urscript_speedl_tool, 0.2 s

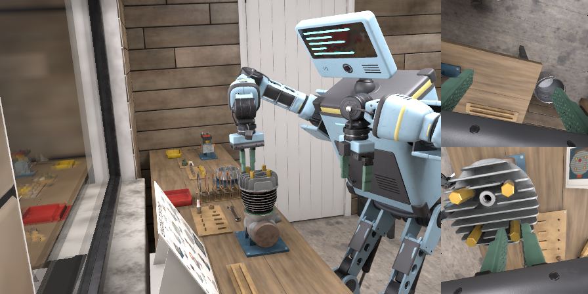R 74 394 1361, 0 100 0, -96 0 -27, 21. L 360 370 1089, 0 100 1, 19 1 -98, 110. Base. Camera 672, -1 23 97, 100 6 0

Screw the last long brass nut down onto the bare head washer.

speedl(in_tool([-0.002, 0.000, 0.001, -0.02, -0.04, -0.12]), a=5) # right
rq_move(192) # right
speedl(in_tool([0.000, 0.000, 0.000, 0.00, 0.00, 0.00]), a=5) # left
rq_move(0) # left
set_base([0.000, 0.000, 0.00])
